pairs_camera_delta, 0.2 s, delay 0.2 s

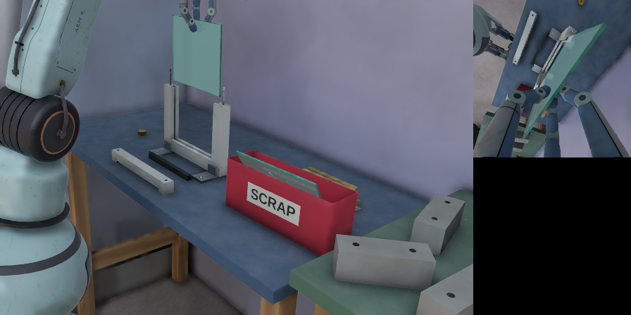R -97 -327 1224, -5 93 37, 77 -20 61, 0, tips 0 -11 146, 6 4 146, -5 4 146. Base. Camera 512, 5 -93 -36

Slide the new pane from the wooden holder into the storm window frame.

position x=-2 y=+4 z=+4 rotation rx=-1.2 ry=+0.3 rz=-0.9 grip=+14 thumb thumb_x=+0 thumb_y=+19 thumb_z=-11 index index_x=-22 index_y=-13 index_z=-17 middle middle_x=+22 middle_y=-13 middle_z=-18
